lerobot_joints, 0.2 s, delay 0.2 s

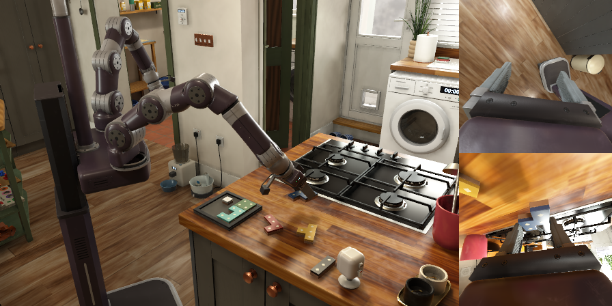R joints 41 52 5 83 -108 -30 69, 566 -486 82, 64 7 -76, -14 99 -3, 54. L joints 46 13 19 113 34 40 82, 347 373 141, 25 -25 -93, -43 -89 12, 94. Torso joints 770. Base. Camera -113 -1447 754, 36 84 -42, 91 -41 -3
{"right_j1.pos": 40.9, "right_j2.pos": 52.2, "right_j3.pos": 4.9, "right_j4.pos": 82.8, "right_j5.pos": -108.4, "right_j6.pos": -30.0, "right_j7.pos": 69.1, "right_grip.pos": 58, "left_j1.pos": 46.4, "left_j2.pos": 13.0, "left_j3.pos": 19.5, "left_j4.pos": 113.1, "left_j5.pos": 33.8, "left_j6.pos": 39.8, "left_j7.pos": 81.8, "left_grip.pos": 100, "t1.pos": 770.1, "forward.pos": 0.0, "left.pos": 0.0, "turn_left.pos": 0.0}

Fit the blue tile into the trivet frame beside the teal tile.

{"right_j1.pos": 38.3, "right_j2.pos": 30.9, "right_j3.pos": 23.8, "right_j4.pos": 96.7, "right_j5.pos": -66.8, "right_j6.pos": -18.7, "right_j7.pos": 42.4, "right_grip.pos": 47, "left_j1.pos": 46.4, "left_j2.pos": 13.0, "left_j3.pos": 19.5, "left_j4.pos": 113.0, "left_j5.pos": 33.8, "left_j6.pos": 39.8, "left_j7.pos": 81.8, "left_grip.pos": 100, "t1.pos": 770.1, "forward.pos": 0.0, "left.pos": 0.0, "turn_left.pos": 0.0}
